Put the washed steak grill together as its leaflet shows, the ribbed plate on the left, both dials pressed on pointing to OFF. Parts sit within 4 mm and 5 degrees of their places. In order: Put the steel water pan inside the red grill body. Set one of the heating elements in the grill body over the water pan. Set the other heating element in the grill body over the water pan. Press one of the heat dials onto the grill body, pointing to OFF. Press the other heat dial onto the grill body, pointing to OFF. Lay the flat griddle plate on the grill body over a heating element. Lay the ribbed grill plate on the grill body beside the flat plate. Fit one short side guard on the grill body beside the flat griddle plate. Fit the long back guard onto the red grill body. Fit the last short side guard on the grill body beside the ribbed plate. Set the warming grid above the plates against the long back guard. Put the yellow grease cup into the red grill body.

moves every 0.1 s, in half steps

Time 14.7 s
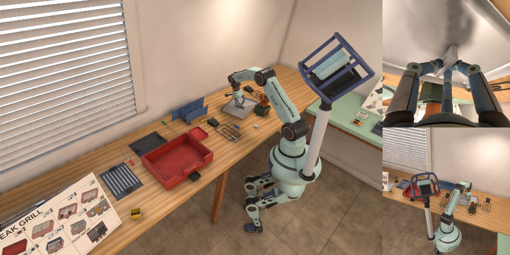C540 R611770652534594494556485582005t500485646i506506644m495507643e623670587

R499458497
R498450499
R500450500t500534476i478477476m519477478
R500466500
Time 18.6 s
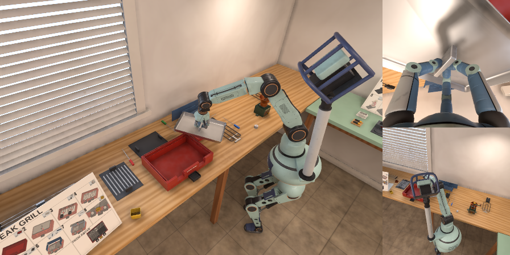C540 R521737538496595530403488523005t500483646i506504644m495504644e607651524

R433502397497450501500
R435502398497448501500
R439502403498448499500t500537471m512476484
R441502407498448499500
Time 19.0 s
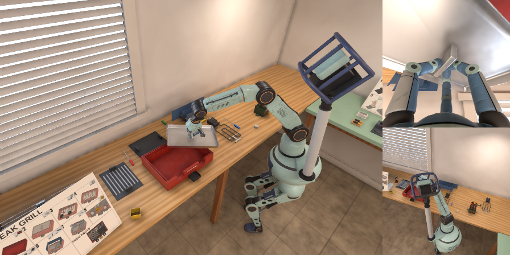C540 R507738516486596525402489485005t500483646i506504644m495504644e600659516

R442502413498448499500
R446504418500448500500
R451508421500450500500
R456510429498454499500
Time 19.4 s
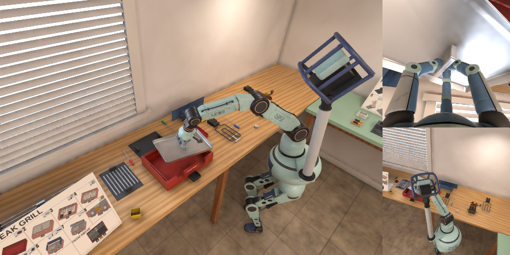C540 R495740497478596518415491448005t500483646i506504644m495504644e592670508

R465514447497464501500
R477518466499476502500
R489512484500488500500
hold
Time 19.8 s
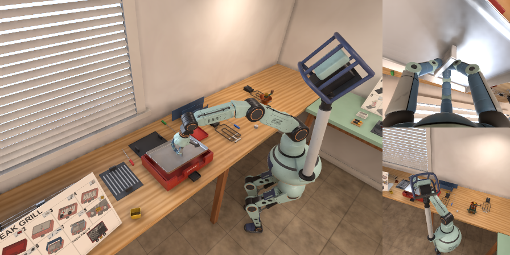C540 R489743488476596513426491433005t500483646i506504644m495504644e588677504

R500498500499500502500
hold
R502496501
R501496503
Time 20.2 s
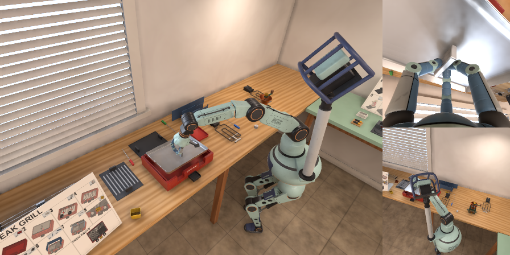C540 R489743488475596512427490433005t500483646i506504644m495504644e588677505

R501496513
R501500520501500498500
R500514514
R500530504
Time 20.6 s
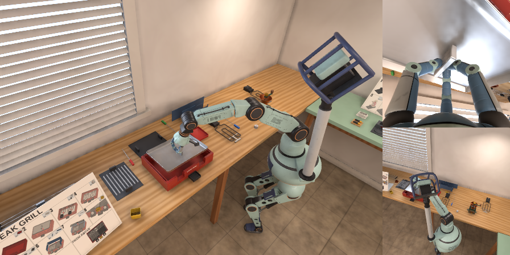C540 R489745491476596513427490433005t500483646i506504644m495504644e588677506

R500534500
R502528501
R503516509
R504508517502500501500
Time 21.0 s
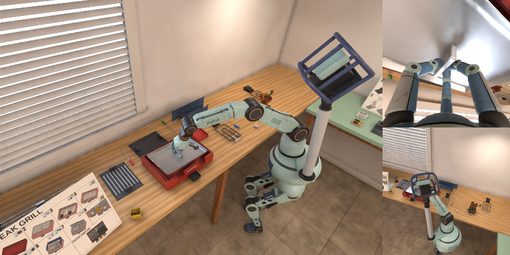C540 R489752492476596513427491433005t500483646i506504644m495504644e587677506

R500510512504500500500
R502520501506500502500
R502528494509500501500
R500532493509500501500
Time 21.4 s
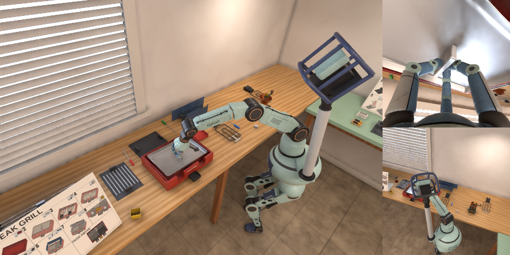C540 R489756493475595517427493432005t500483646i506504644m495504644e587678506

R500536493506500502500
R500538493506500502500
R503536495
R501528498
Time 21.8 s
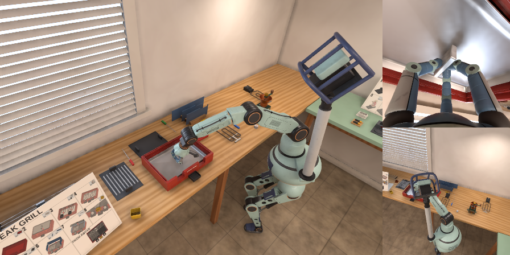C540 R489765491474594521427496432005t500483646i506504644m495504644e586682503

R500514500
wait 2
R500502500t500521488i490488492m508488493
Rt500500501i499500500m501500500
Rt500498500i502501500m498501500
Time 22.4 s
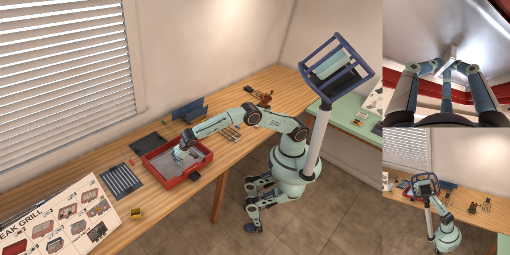C540 R489766491474594521427495432008t500481647i506505644m494505644e585683503

Rt500496500i504502500m496502500
Rt500490499i513506500m487506500
Rt500476499i528514501m472514501
Rt500472500i532517502m468517502
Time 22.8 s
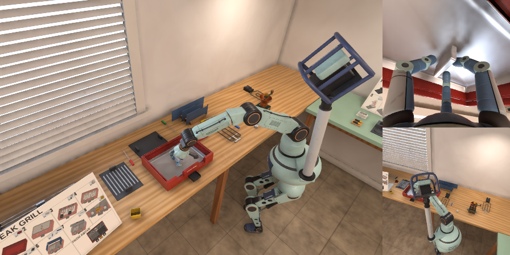C540 R489767492474594521427495432046t500463646i525514645m475515645e585683503

Rt500483500i523513501m477513501
Ri512507501m489506501
Ri509505501
R501504498i509505501
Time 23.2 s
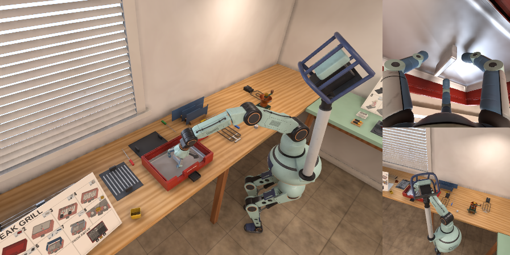C540 R489766492474594521427495432076t500452646i536522645m459524647e585683503

Ri510505502m499500500
Ri511505502
Ri511505502
Ri511505501
Ri511505501
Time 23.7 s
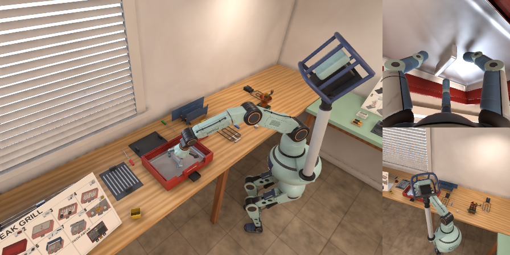C540 R489766492474594521427495432078t500452646i539523646m458524647e585682503

R501496498i512504501
R503478495
R508458498499502502500i508503500
R515438507494504506500i496499500
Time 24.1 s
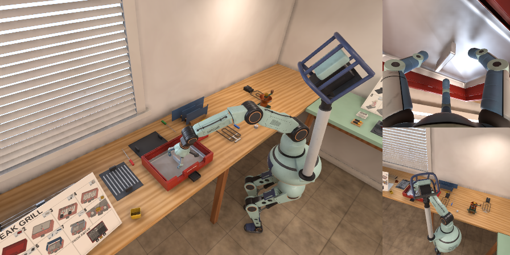C540 R490761491474594520426494432086t500452646i550527647m458524647e587679504

R522438528485508509500i493497499
R530450557474514514500i493497499
R539466584471518515500i496498500
R549476605472518513500
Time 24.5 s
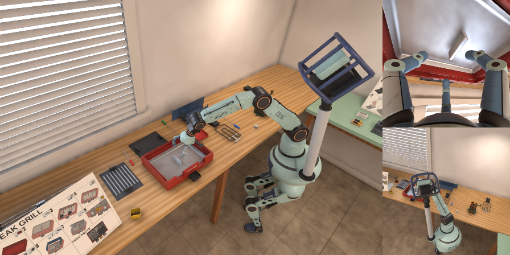C540 R496750502466594508422476442081t500452646i543525646m458524647e598661514

R553486610481516507500
R555488611492512502500
R555492611498510496500
R556496609502510494500
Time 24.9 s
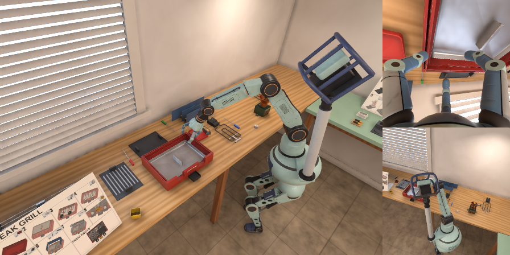C540 R508747527464593503417469453080t500452646i542524647m458524647e609650526

R556500609504510493500
R556504609504510493500
R554508608505510492500
R554510608504512491500
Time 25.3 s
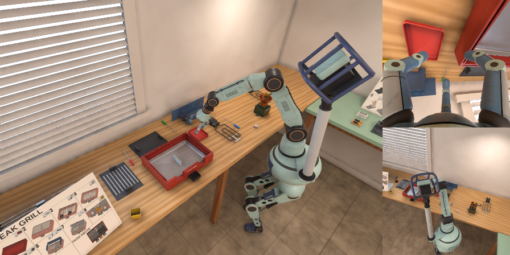C540 R520748551468594508413474458080t500452646i542524647m458524647e615646533

R554514608500514486500
R555518611499516480500
R553518610495516471500
R552518607492514461500
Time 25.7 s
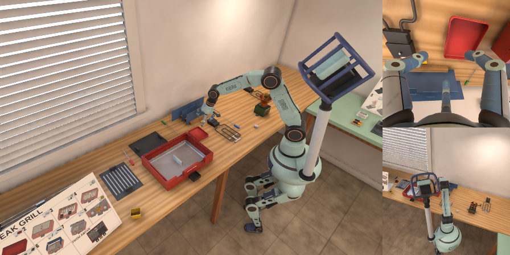C540 R533751575483598508406487469080t500452646i542524647m458524647e614648541

R548520602491514454500
R544522595490512449500
R537526579491510454500
R525530554494506465500
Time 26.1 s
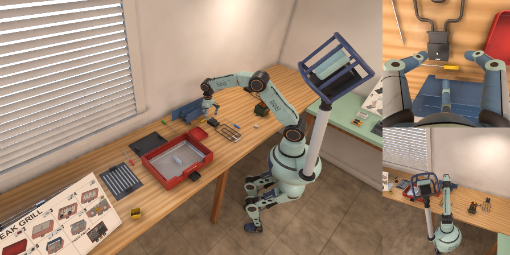C540 R543756596518598500404517477080t500452646i542524647m458524647e603663555

R515524529497504479500
R505512510
R500502500501500498500
R498500499
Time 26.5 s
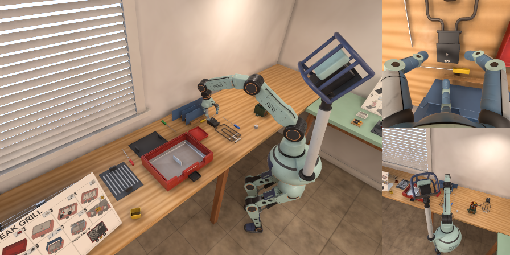C540 R546759599527596498406526478080t500452646i542524647m458524647e599669559

hold
Rt500499500m515492500
hold
Rm513493500
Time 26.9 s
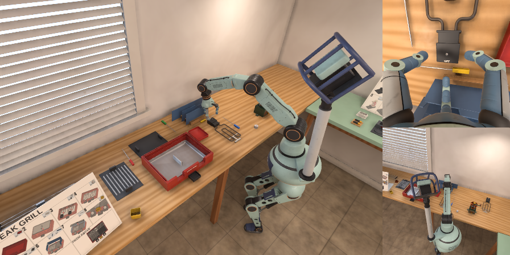C540 R545759599527596499406526478075t500452646i542524647m465520647e599669559

hold
hold
hold
hold
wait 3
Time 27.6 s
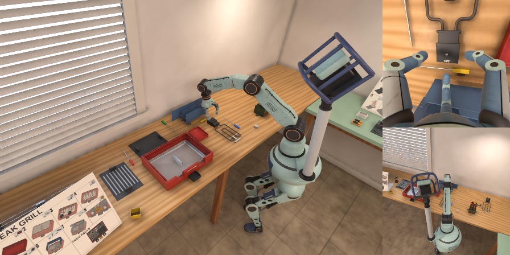C540 R545759599527596499406526478069t500451646i542524647m474515647e599669558

R508526498
R515550495
R512556496
R506550499
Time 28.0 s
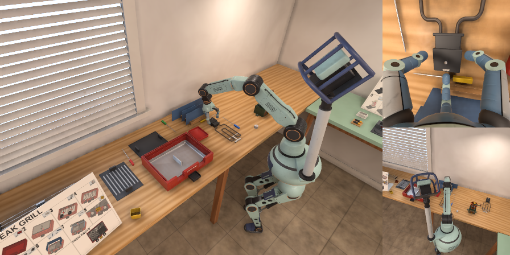C540 R548769599527596499406526478069t500451646i542524647m474515647e599671559

R500530500
hold
hold
hold
Rt500512501i490494500m511494500
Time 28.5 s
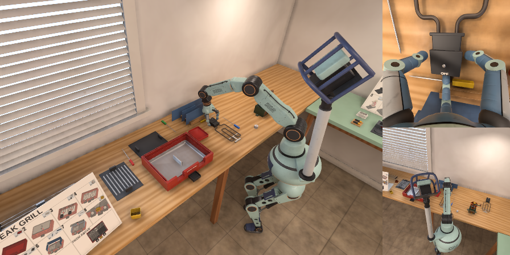C540 R548771599527596499406526478069t500451646i542524647m474515647e598672559

hold
Rt500512500i489494500m511493500
Rt500506498i492495498m507496496
Rt500520494i476485491m521488486
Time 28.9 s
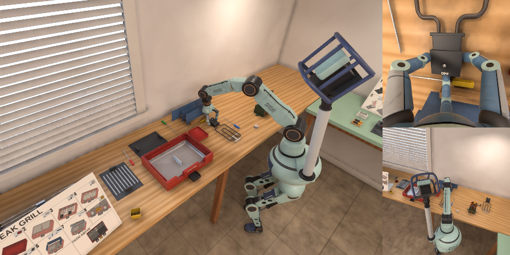C540 R548771599527596499406526478052t500460648i536521648m482511648e598672559

Rt500532487i462477479m534481472
Rt500536484i459474475m535480470
Ri462472476m527484478
Ri464469477m521488483
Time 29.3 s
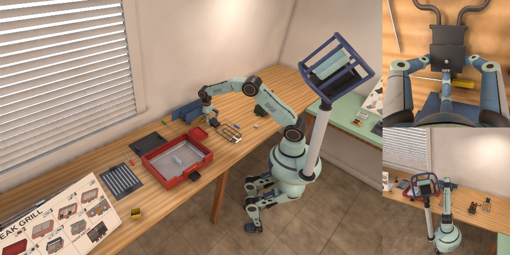C540 R548772599527596499406526478039t500464646i530524645m493505641e598672559

Ri465468477
Ri465467477m521488484
hold
Ri466466476
hold
Rt500534485i466465476m520489485
hold
Ri467464476m519490486
hold
Rt500533485i468463476m518491487
R501490498m518492488
R500474496500496500500
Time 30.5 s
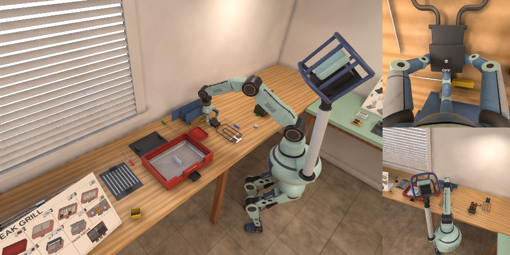C540 R548771599527596499406526479039t500463646i531522645m493505641e598672559

R498468484500486500500i468463476m516493490
R498470470498470499500
R497476457498458499500i467463475m514493492
R494480451497454501500
